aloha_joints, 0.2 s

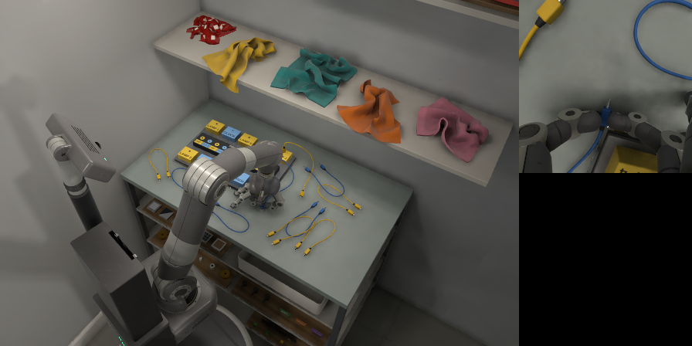R joints 17 17 30 111 -28 68 -123, 515 72 5, -7 0 -100, -53 85 3, 6, tips 0 -17 157, 30 110 168, 0 11 159, -30 115 165. Torso joints 533. Base. Camera -233 -691 1381, 46 48 -74, 73 -69 0
[0.294, 0.302, 0.517, 1.936, -0.490, 1.195, -2.154, 0.04, 0.000, -0.017, 0.157, 0.030, 0.110, 0.168, 0.000, 0.011, 0.159, -0.030, 0.115, 0.165, 0.533, 0.000, 0.000, 0.000]

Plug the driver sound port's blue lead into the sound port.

[0.277, 0.301, 0.512, 1.943, -0.514, 1.184, -2.122, 0.00, 0.000, -0.007, 0.151, 0.030, 0.112, 0.167, 0.000, -0.003, 0.150, -0.030, 0.116, 0.164, 0.533, 0.000, 0.000, 0.000]
